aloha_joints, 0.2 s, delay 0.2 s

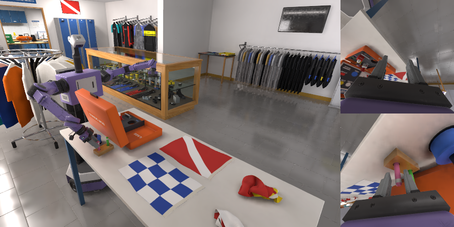R joints 114 49 35 70 -13 -47 -49, 654 -364 73, 40 41 -82, -71 70 0, 35. L joints 155 85 40 86 -30 -107 -17, 490 489 256, 28 -38 -88, 80 60 0, 52. Torso joints 725. Base. Camera 1590 -1024 776, -46 78 -41, 86 52 2
[2.708, 1.486, 0.698, 1.502, -0.527, -1.862, -0.300, 0.55, 1.994, 0.860, 0.604, 1.225, -0.232, -0.822, -0.862, 0.37, 0.725, 0.000, 0.000, 0.000]

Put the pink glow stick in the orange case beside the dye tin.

[2.708, 1.486, 0.698, 1.502, -0.526, -1.862, -0.300, 0.55, 1.962, 0.842, 0.618, 1.202, -0.223, -0.811, -0.874, 0.37, 0.725, 0.000, 0.000, 0.000]
